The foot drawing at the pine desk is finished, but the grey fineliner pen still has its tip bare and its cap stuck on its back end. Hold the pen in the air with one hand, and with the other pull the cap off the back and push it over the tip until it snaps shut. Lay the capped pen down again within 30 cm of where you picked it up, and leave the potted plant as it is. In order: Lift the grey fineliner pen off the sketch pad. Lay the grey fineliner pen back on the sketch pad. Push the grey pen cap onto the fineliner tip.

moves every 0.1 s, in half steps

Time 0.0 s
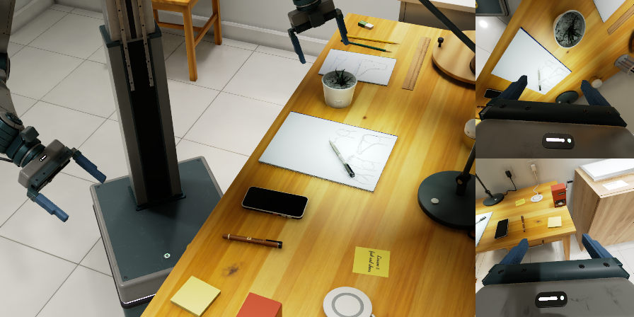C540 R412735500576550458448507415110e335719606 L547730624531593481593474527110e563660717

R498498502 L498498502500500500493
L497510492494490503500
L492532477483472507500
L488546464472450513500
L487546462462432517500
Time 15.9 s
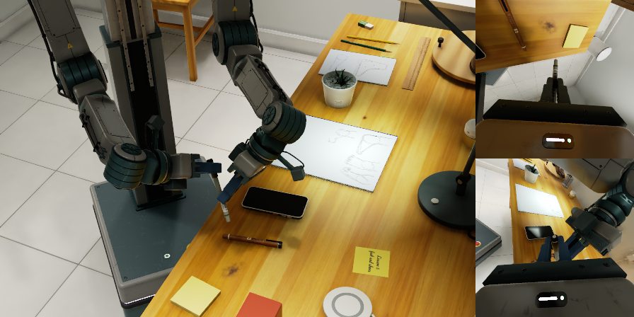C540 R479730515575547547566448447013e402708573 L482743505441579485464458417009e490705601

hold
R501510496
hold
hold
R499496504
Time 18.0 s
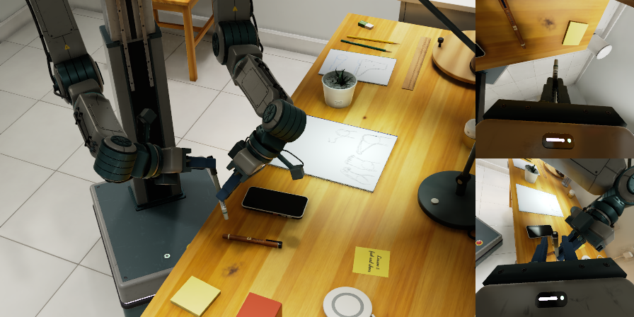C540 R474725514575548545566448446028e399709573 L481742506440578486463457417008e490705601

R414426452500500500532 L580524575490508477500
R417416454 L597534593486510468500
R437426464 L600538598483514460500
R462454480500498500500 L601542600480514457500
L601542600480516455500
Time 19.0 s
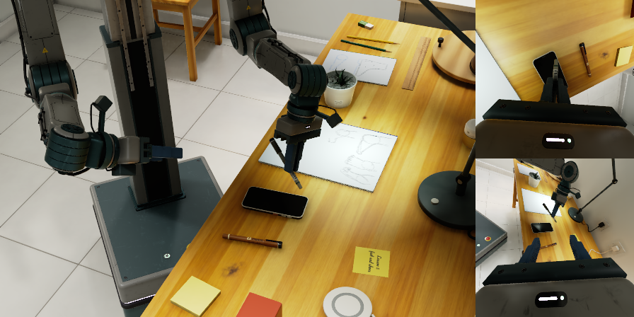C540 R458710504575548546566448447060e388705563 L522758544485594470428469437008e500723645

L600536598480514455500
L600536596480514455500
L598538595480514455500
L595542593480514455500
L588544586483514458500
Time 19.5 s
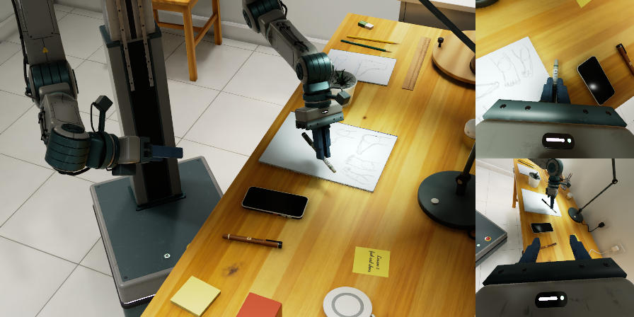C540 R458710504575548546566448447060e388705563 L543767565512589457415487449008e509722675

L574544572484512464500
L556542555487508472500
L537542538491504481500
L523536524
L511532514
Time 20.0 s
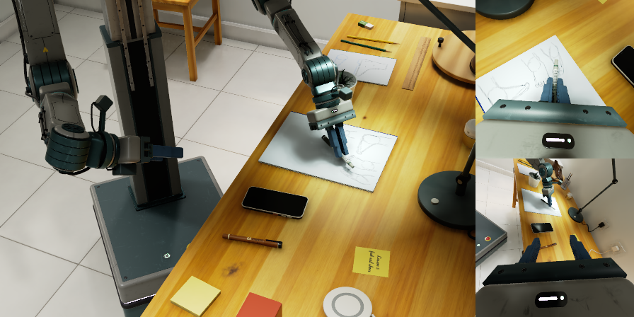C540 R458710504575548545566448447060e388705563 L555777576525582448411499455008e513718690

L505522507
hold
hold
L498500502
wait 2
L498500502500500500522
hold
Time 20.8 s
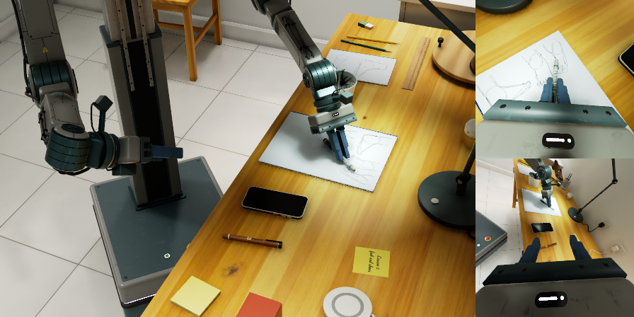C540 R458710504575548545566448447060e388705563 L556779577526582448411499455008e513719690

hold
hold
hold
hold
L496480503
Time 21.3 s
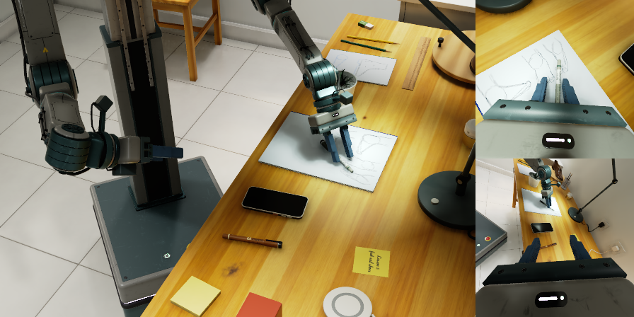C540 R458710504575548545566448447060e388705563 L556780577526582448411499455030e513719690

L495452507
L491418518500500500515
L483394533
L476380547500500500530
L470378558
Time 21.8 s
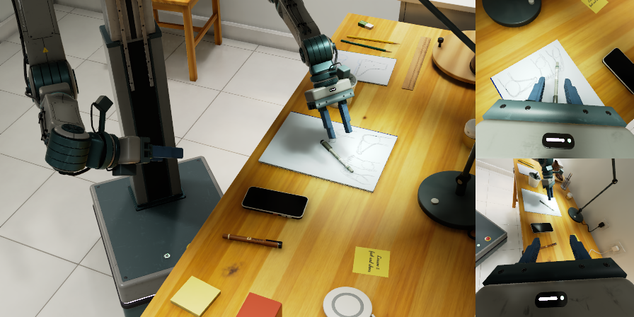C540 R458710504575548546566448447060e388705563 L553761583526582448411499455050e518714698

L472400550
L481440532
hold
L496492503
hold
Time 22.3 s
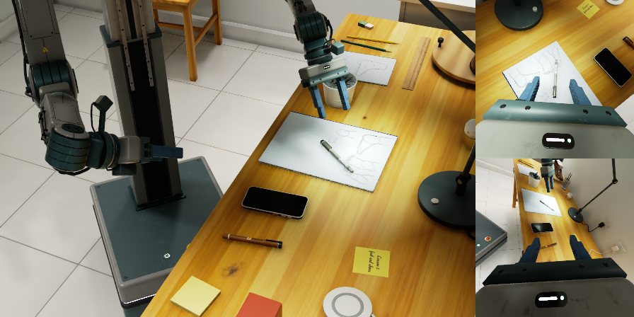C540 R458711504575548545566448447060e388705563 L551751588526582448411499455060e525707706

hold
hold
hold
hold
hold
hold
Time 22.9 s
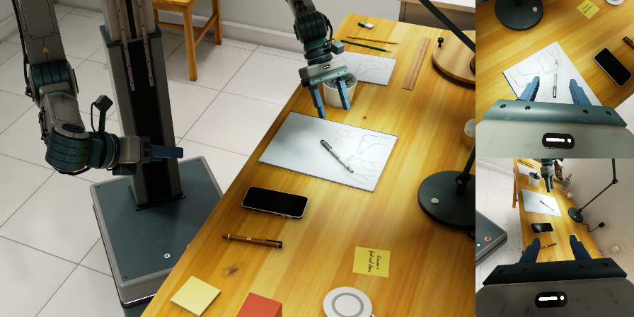C540 R458710504575548545566448447060e388705563 L551751588526582448411499455060e525707706

hold
hold
hold
hold
hold
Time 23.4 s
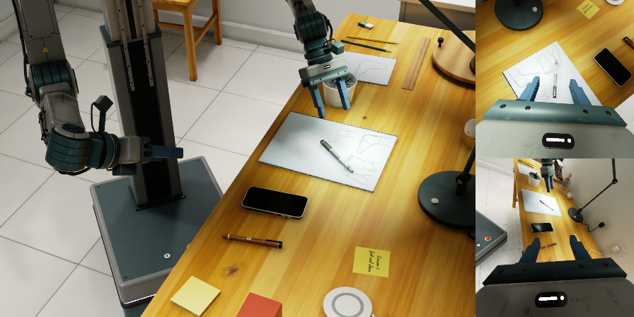C540 R458710504575548545566448447060e388705563 L551751588526582448411499455060e525707706

done
